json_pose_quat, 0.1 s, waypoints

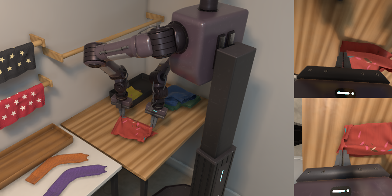R 252 83 871, 4 14 -99, 88 46 11, 3. L 435 159 871, 6 -4 -100, -88 -47 -3, 2. Base. Camera -626 895 1822, 63 -55 -54, -64 -77 3
{"right": {"position": [0.252, 0.083, 0.871], "rotation": [0.019, -0.513, -0.855, -0.073], "gripper": 0.003}, "left": {"position": [0.435, 0.159, 0.871], "rotation": [0.004, 0.856, -0.515, 0.036], "gripper": 0.002}, "base": [0.000, 0.000, 0.000]}

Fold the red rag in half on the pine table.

{"right": {"position": [0.259, 0.072, 0.829], "rotation": [0.017, -0.509, -0.858, -0.072], "gripper": 0.005}, "left": {"position": [0.444, 0.144, 0.829], "rotation": [0.003, 0.858, -0.512, 0.038], "gripper": 0.000}}
